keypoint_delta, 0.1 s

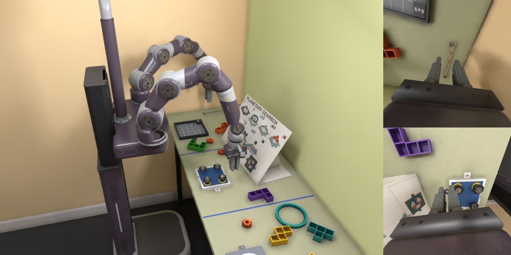R 174 919 1142, 0 100 0, -93 0 -37, 12. L 88 924 1848, -1 100 0, -29 0 96, 30. Base. Camera 1040, -1 52 85, 100 2 0

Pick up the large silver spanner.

R492501506488499498513499500 L512504511 B500500500
